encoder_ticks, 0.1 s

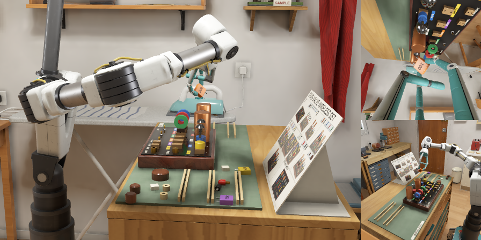R joints 117 41 -91 88 -41 72 65, 543 36 259, -10 71 -70, -93 19 33, 53, tips 0 54 154, 21 7 204, -22 7 205. Torso joints 239. Base. Camera 610 -1575 527, -8 97 -23, 100 9 1
3382,2517,1012,3045,1582,2873,2786,53,0,54,154,21,7,204,-22,7,205,239,0,0,2048

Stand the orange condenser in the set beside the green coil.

3411,2580,958,3221,1594,2723,3168,38,0,53,154,-1,4,199,1,4,199,239,0,0,2048
